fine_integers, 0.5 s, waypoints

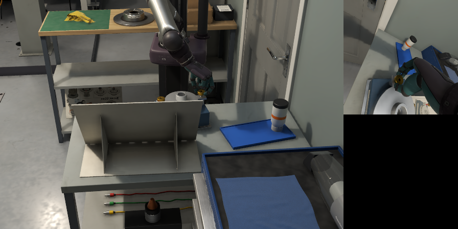R 598 163 135, 0 0 -100, 17 99 0, 22, tips 16 27 124, 24 63 125, 6 64 126, -10 43 56, -22 42 51. Base. Camera 2093 168 958, -84 -7 -53, -8 100 0
59843,16327,13495,-2700,-31279,-33,2152,1575,2679,12414,2363,6302,12546,586,6360,12551,-1006,4345,5553,-2193,4168,5064,0,0,0

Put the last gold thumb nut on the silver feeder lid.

59826,16299,13152,-11804,-29111,82,661,1725,4655,11820,2231,5386,12292,563,5305,12145,-1019,4373,5537,-2153,4168,5060,8,10,1
